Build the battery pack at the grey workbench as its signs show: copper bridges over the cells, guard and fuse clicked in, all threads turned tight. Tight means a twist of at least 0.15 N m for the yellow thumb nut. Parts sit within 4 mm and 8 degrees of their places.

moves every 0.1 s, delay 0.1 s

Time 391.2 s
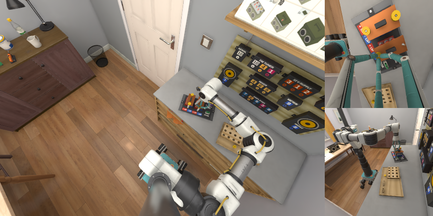C567 R573740354500600500599500515008t500489699i508506699m491504699e611665270

R498503500500559500500
R499503500m498501501
Rm498501501
Ri503499501
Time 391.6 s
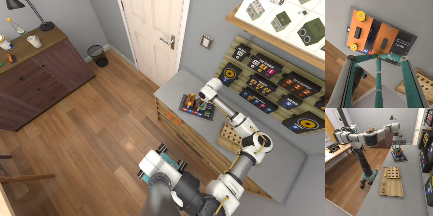C567 R573740354500600500585500448008t500490700i508506700m490505700e611667270

hold
Rt500499500i504499501
hold
R499500500
R498496500500497500500t500499500m499501501
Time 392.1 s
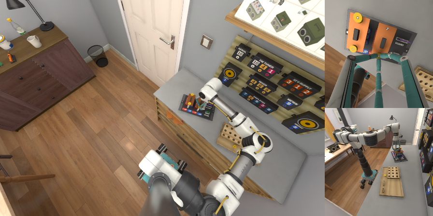C567 R573740354500600500584500446008t500490700i508505700m490505699e611667270

R498496500500477500500i504500501e501494500
R498496499500453500500e501493500
R499497499500434500500i499501499m501500499e501494500
R499497499500424500500i498500499
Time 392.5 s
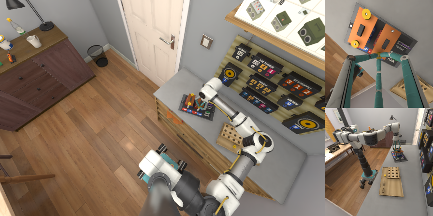C567 R573739354500600500598500481011t500489700i512505700m490506700e611665270

R499499499500421500500i498500499
R499499499500419500500e501497499
R498499500500419500500i499500500
R498499500500418499500
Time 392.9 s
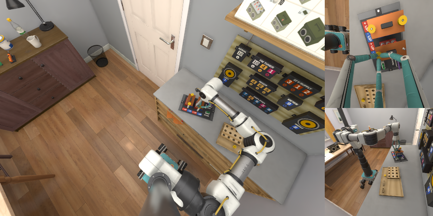C567 R573739354500600500578500562009t500489700i510505699m490506699e611664270

R498499500500418499500e499498501
R499499500500418499500
R499499500499419500500e499496501
R499499500499419500500
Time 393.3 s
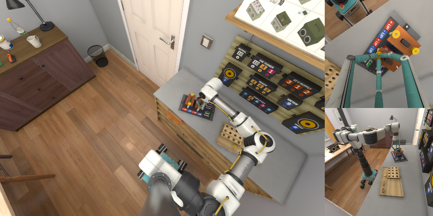C567 R573740354500600500513500599009t500489700i509505699m490506699e611664270

R498499500499419500500
R498499500500419500500e500497500
R499499500500419500500
R499499500500419500500
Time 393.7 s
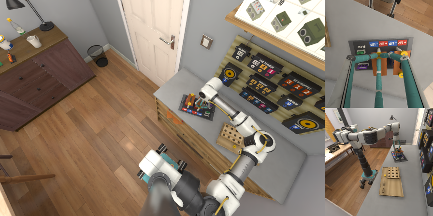C567 R573740354500600500424500565009t500489700i509505699m490506699e611663270

R499499499500418500500e501498499
R499499499500418500500
R499499500500418500500
R498499500500419500500e500498500
